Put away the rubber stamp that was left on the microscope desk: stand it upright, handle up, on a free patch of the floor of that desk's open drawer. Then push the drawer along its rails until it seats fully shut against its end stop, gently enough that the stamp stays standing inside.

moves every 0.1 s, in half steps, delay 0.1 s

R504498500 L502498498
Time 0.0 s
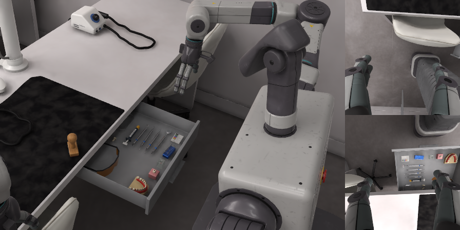C542 R534703524500600500459500409126t500425646i512574647m488574647e628637531 L442677335500600500541500591126t500575645i512426647m488426647e503637266

R496498494500498502500t500506500i500494500m500494500
R485498487500494506500t500512500i500489500m500489500
R465498474500488510500t500511500i500489500m500489500
R444498461499480516500t500509499i500490499m500490499
R426498449501476522500t500507500i500489500m500489500
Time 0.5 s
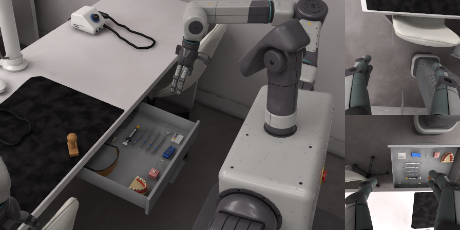C542 R527704519493600499467497406106t500438646i512561647m488561647e623632531 L442677335500600500541500591126t500575645i512426647m488426647e503637266

R417498442501472524500t500506500i500489500m500489500
R413498440499470526500t500506500i500488500m500488500
R413500442499470526500t500506500i500489500m500489500
R411500440499470528500t500507500i500489500m500489500 L504496500
R409500440499472528500t500508500i500495500m500495500
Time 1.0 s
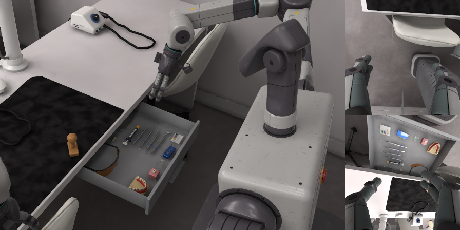C542 R503704503473596495494493400080t500447646i512544647m488544647e606622530 L442677335500600500541500591126t500575645i512426647m488426647e503637266

R410498444499472526500t500509500i500495500m500495500
R412498444499470526500t500509500
R411498442499470528500t500499500e428508497
R410498444499472528500t500508499i500490499m500490499e428514497
R408502444501470528500t500502500i500499500m500499500e424522497
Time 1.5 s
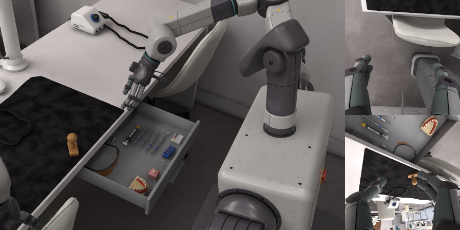C542 R478705487454588484522494403065t500456646i512538647m488538647e587621529 L442677335500600500541500591126t500575645i512426647m488426647e503638265

R412504446501470526500t500504500
R412512444499474524500t500501500
R410520444499478520500
R418532450499486514500
R430544457500494508500
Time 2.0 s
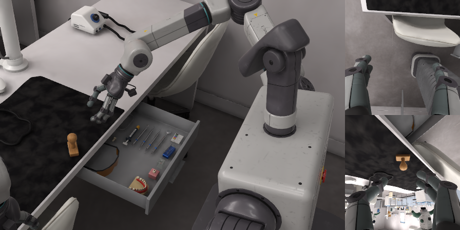C542 R454710472445579473543499410062t500460646i512538647m488538647e566628525 L442677335500600500541500591126t500575645i512426647m488426647e503637265

R449542468
R467532478
R484516491
hold
R502498502
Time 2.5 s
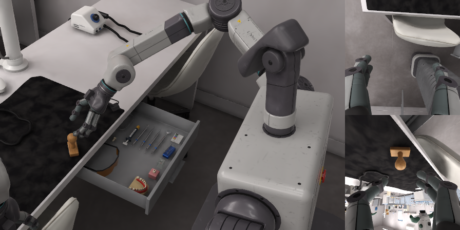C542 R445717467443578473543500410062t500460646i512538647m488538647e556631520 L442677335500600500541500591126t500575645i512426647m488426647e503638265

hold
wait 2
R504496502
R506494502
R506494502
hold
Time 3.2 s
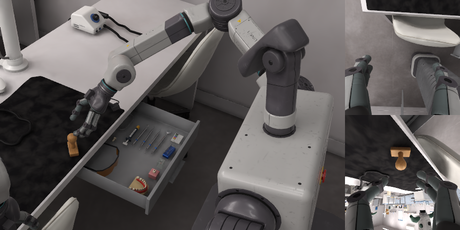C542 R446717467443578473543500410062t500460646i512538647m488538647e556631520 L442677335500600500541500591126t500575645i512426647m488426647e503637265

hold
Ri500499500m500499500
R500504502t500505500i500495500m500495500
R500514502e490522502
R498526502t500505500i500495500m500495500e486524499
R496534502t500505500i500495500m500495500e484530499
R492538500t500505500i500495500m500495500e482538499
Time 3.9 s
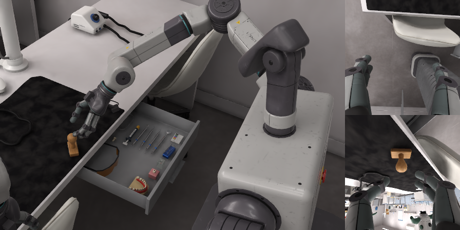C542 R445722468444578473543500410052t500465646i512534647m488534647e554635520 L442677335500600500541500591126t500575645i512426647m488426647e503638265

R492536500t500505500i500495500m500495500e484544501
R494528498t500505500i500494500m500494500e486542501
R496520498t500505500i500494500m500494500e492530502
R498506498t500505500i500494500m500494500e494518500
Rt500505500i500494500m500494500e498508500
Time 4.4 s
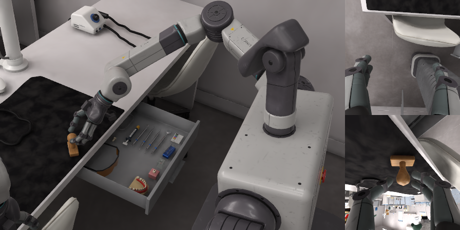C542 R443730467444578473543500410037t500472646i512526647m488526647e552642521 L442677335501600500541500591126t500575645i512426647m488426647e503638265

Rt500505500i500494500m500494500
Rt500505500i500494500m500494500
Rt500505500i500494500m500494500
Rt500502500i500494500m500497500
Rt500504499i500497499m500497499
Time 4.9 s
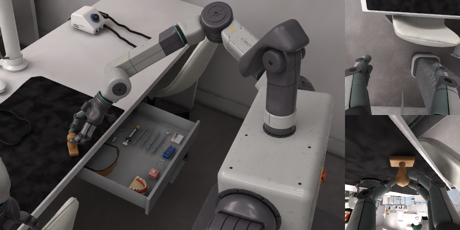C542 R443730467443578473543500410024t500478646i512519647m488519647e552642521 L442677335500600500541500591126t500575645i512426647m488426647e503638265

Rt500509497i500494497m500493497
Rt500512495i500492496m500491496
Rt500510496i500494497m500493497
R504496500t500510497i500493498m500492498
R504484500
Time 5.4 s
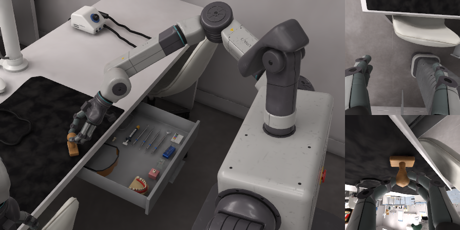C542 R443730467443578473543500410022t500479645i512518646m488518646e552642521 L442677335501600500541500591126t500575645i512426647m488426647e503638265

R504470500
R514456503
R532452507
R559464517500504500500e549476524
R581484524e563476529
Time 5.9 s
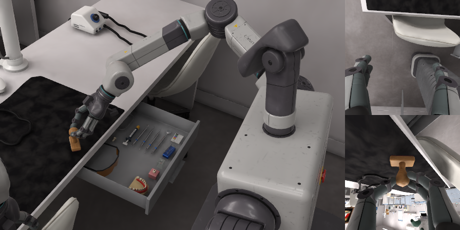C542 R449721469443578474542500409022t500479646i512517647m488518647e559636524 L442677334501600500541499591126t500575645i512426647m488426647e503638265

R595498528500504500500e573480531
R603500529500506500500t500511496m500492497e581480530
R607508529500506500500i500492498m500491497
R605508529500506500500t500513495i500491497m500490496
R605514529t500514495i500490497m500489496
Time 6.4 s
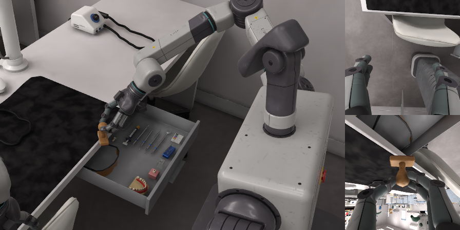C542 R473722476441577476538500408022t500479645i512517647m488518647e581630531 L442677335501600500541499591126t500575645i512426647m488426647e503638265

R599526528500504498500
R583550524500504498500e559528517
R565574517500504500500e529534513
R544594512e492540510
R524598505
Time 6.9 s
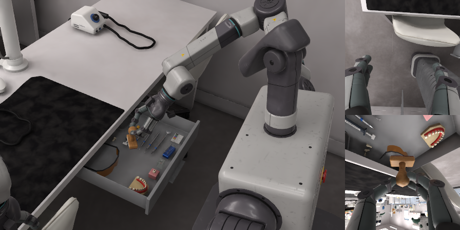C542 R494735482440577478535500406021t500479645i512517647m488518647e595638536 L442677335500600500541500591126t500575645i512426647m488426647e503637265

R512594501
R504576500
R502554500
R502534500e474516499
R502514500e478502497
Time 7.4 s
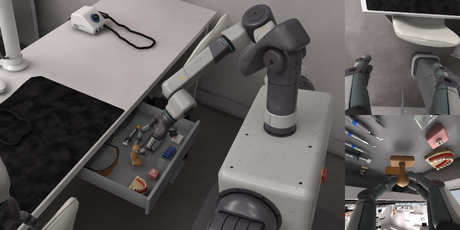C542 R496756482441577478535500406021t500479645i512517647m488518647e589649537 L442677335500600500541500591126t500575645i512426647m488426647e503637265

Re486498497
R502498500
hold
hold
R502500500
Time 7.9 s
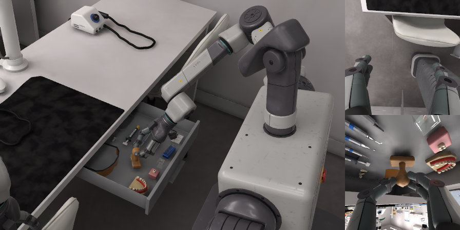C542 R496757483441577478535500406021t500479645i512517647m488518647e588649537 L442677335500600500541500591126t500575645i512426647m488426647e503637265

R502504500
R502506500
R502504498
R502502498e480494495
hold
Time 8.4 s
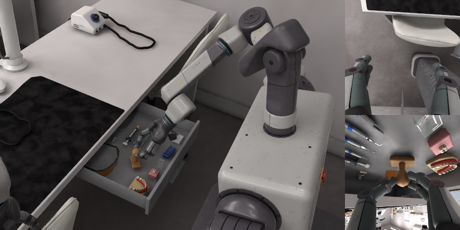C542 R496759482440577478535500406021t500479645i512517647m488518647e587650536 L442677335500600500541500591126t500575645i512426647m488426647e503637265

R502500500
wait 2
Rt500507498i500495499m500495499
Rt500499500i500499500m500499500
R502500500i500501500m500501500
Rt500498500i500502500m500501500
Rt500498500i500502500m500502500
Rt500497500i500503500m500503500
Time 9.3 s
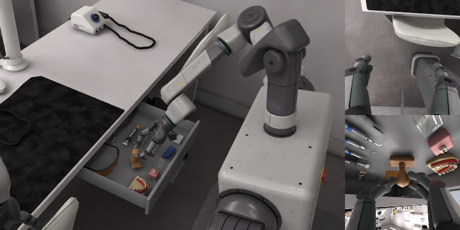C542 R496759483441577478535500406026t500477646i512519647m488520647e586649536 L442677335501600500541500591126t500575645i512426647m488426647e503637266

Rt500492500i500510500m500510500
Rt500492500i500511500m500511500
hold
hold
Rm500501499
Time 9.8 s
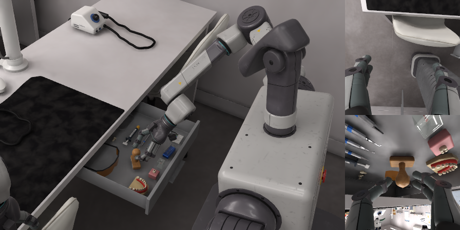C542 R496759483441577478535500406046t500468646i512531647m488531647e586649536 L442677335500600500541500591126t500575645i512426647m488426647e503637265

hold
R506492502
R512484505
R524470507500502502500
R536456512500504504500
R554450508498506508500e594500504
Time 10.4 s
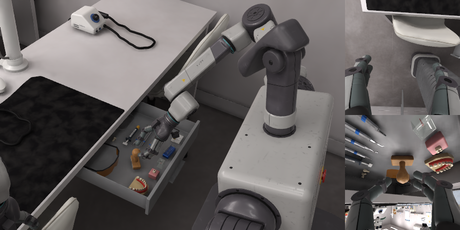C542 R500754484439577479533501406046t500468646i512531647m488531646e594647537 L442677335501600500541500591126t500575645i512426647m488426647e503637265

R572454503497510514500e640532500
R574466495497512516500e649554491
R560480493497512512500e631570478
R546490490500508508500e622592459
R541496486498506508500e621600445
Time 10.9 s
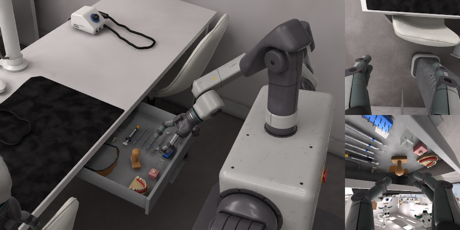C542 R517746483429569484524502403046t500468646i512531647m488531646e632663532 L442677335501600500541500591126t500575645i512426647m488426647e503637265

R541496484498506508500e603580439
R553494484498508510500
R577494477497512514500
R593498476497514518500
R593508476497514518500e607486381
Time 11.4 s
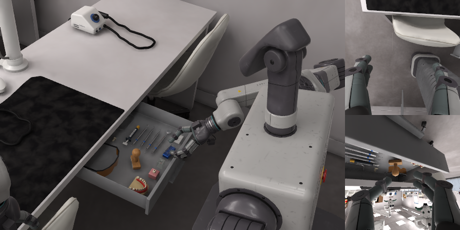C542 R535746478420559489515502401046t500468646i512531647m488531646e663676508 L442677335500600500541500591126t500575645i512426647m488426647e503637266

R577526481497514516500e576484403
R550550490497514516500
R528566497497512516500
R510572502497512514500
R502564504497510512500
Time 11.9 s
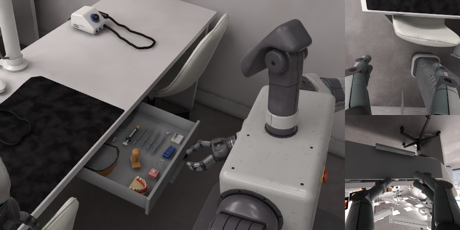C542 R544761476412548498502501400046t500468646i512531647m488531646e673680492 L442677335501600500541500591126t500575645i512426647m488426647e503637266

R500548502498508510500
R500528502500504506500
R500512500
hold
hold
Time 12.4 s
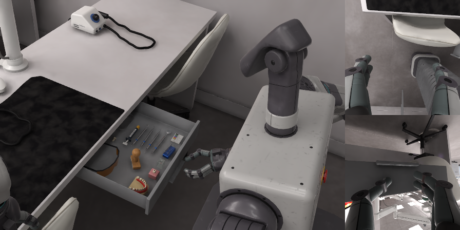C542 R544766476410544500500500400046t500468646i512531647m488531646e672686491 L442677335500600500541500591126t500575645i512426647m488426647e503637266

hold
R496496504
R488496507
R482498509
R477498511
R471498515
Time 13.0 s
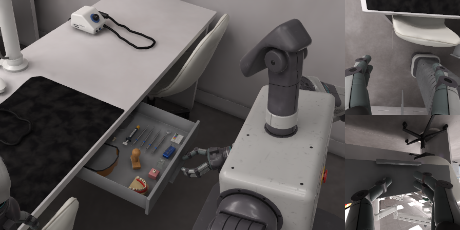C542 R540766478410544500500500400045t500469645i512531647m488531646e670689492 L442677335500600500541500591126t500575645i512426647m488426647e503637266

R461496518
R443496523
R429496529500498502500t500493502 L498500500
R416494534t500492503
R410494538t500490503
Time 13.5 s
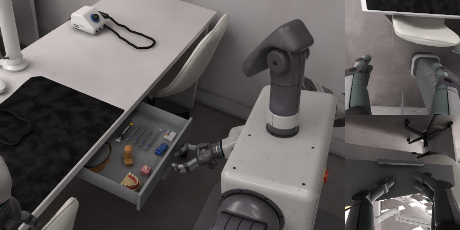C542 R526767485411545501498500400041t500473643i512531647m488531646e664699493 L442677335500600500541500591126t500575645i512426647m488426647e503636266

R406494540
R406494540t500489503e426548543
R406494540t500488503e422542547
R406494542t500487503e420536546
R408494542t500487503e416530546
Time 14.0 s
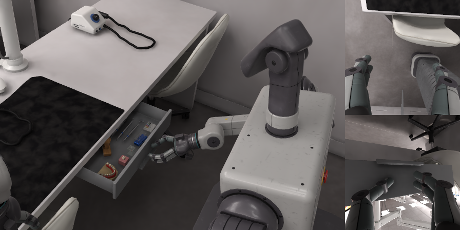C542 R506767494410545501498500400042t500472644i512531647m488531646e648712499 L442677335500600500541500591126t500575645i512426647m488426647e503637266

R408494542t500486503e414522548
R408496542t500486503e412516546
R408496542t500485503e410512544
R416496538e416506542
R422496537t500485503e422500539
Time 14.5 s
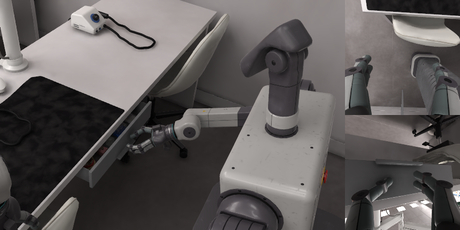C542 R483767504410544501499500400044t500470645i512531647m488531646e628717507 L442677335500600500541500591126t500575645i512426647m488426647e503637266

R437496531t500485503e433496531
R449496526e445494526 L502496500
R459496520t500484502e455494522
R469496517
R481496511
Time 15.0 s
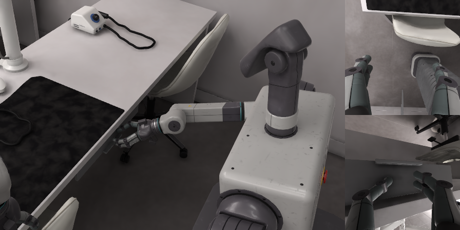C542 R474766508410544501499500400044t500469646i512531647m488531646e618718511 L442677335500600500541500591126t500575645i512426647m488426647e503637266

hold
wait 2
R490496508t500484501
hold
R488496507
R488496507
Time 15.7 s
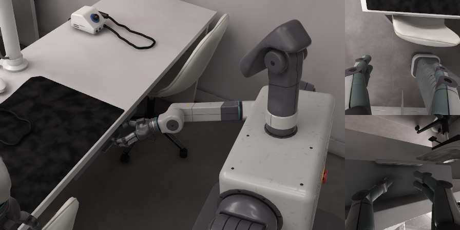C542 R473767508410544501499500400044t500470645i512531647m488531646e617718511 L442677335500600500541500591126t500575645i512426647m488426647e503637266

R488494507
hold
R490496506t500483501
R490496508
R490494508
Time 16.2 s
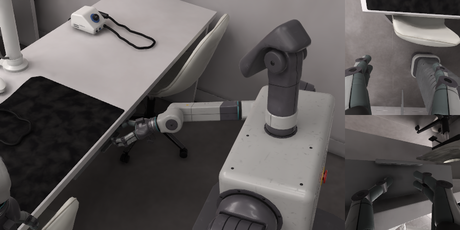C542 R473767508410544501499500400044t500470644i512531647m488531646e616718511 L442677334500600500541500591126t500575645i512426647m488426647e503637266

R490494508t500483502
hold
R490494508
R490494508
R488494507
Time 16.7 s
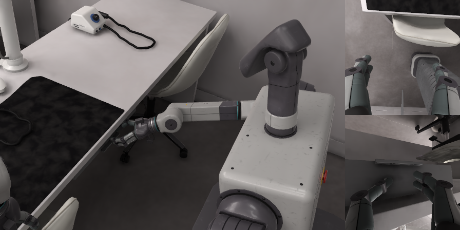C542 R472767509410545501499500400044t500470644i512531647m488531646e616718512 L442677334500600500541500591126t500575645i512426647m488426647e503637266

R488494507t500482503
R488494507
R488494509
R486494509
R484494509
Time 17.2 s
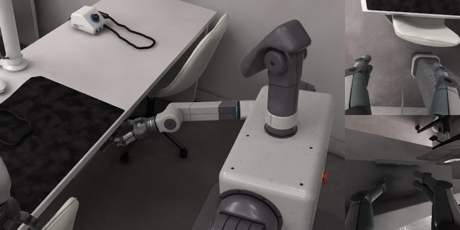C542 R471767509411545501499500400043t500470644i512531647m488531646e615718512 L442677334500600500541500591126t500575645i512426647m488426647e503637266

R500498500500500500500
R502496500
hold
R494494506500498502500t500488501
R494494504t500489501
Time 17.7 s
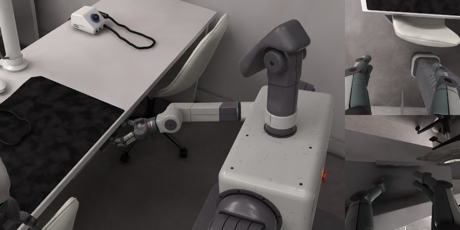C542 R472767509411545501498500400049t500465646i512531647m488531646e616718511 L442677335501600500541500591126t500575645i512426647m488426647e503637266

Rt500490501
R496492504t500491501
R506490500500498502500t500492501
R518488493t500493501
R541490482t500496500
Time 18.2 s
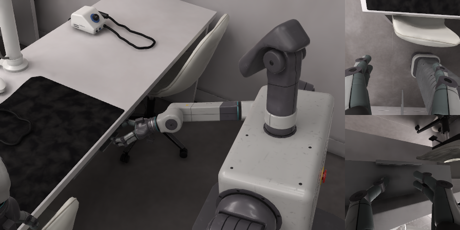C542 R473766508410544501499499400055t500459647i512531647m488531646e618718511 L442677335501600500541500591126t500575645i512426647m488426647e503637266

R559492473t500505499
R565490471t500509499
R563490473t500508499e557488487
R553492476e544486490
R537494484
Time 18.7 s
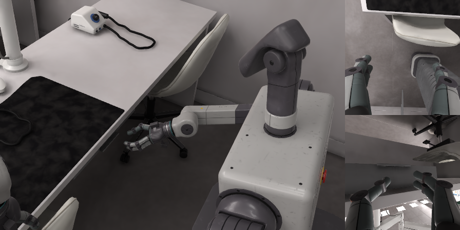C542 R489764501410544500499500400047t500467646i512531647m488531646e633715507 L442677335500600500541500591126t500575645i512426647m488426647e503637266

R520496491t500501500
hold
hold
hold
hold
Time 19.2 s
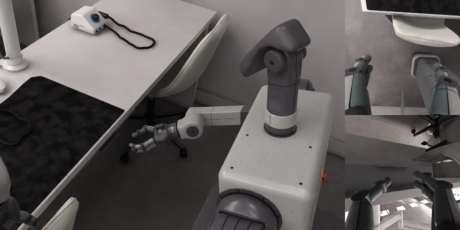C542 R491764500410544500499500400046t500468646i512531647m488531646e635715506 L442677335501600500541500591126t500575645i512426647m488426647e503637266

hold
hold
hold
hold
hold
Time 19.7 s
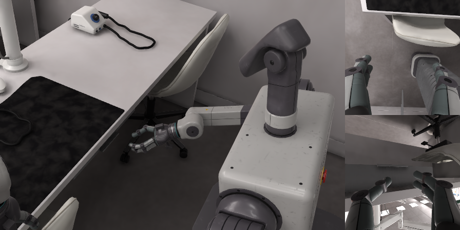C542 R491764500410544500499500400046t500468646i512531647m488531646e635715506 L442677335500600500541500591126t500575645i512426647m488426647e503637266

done
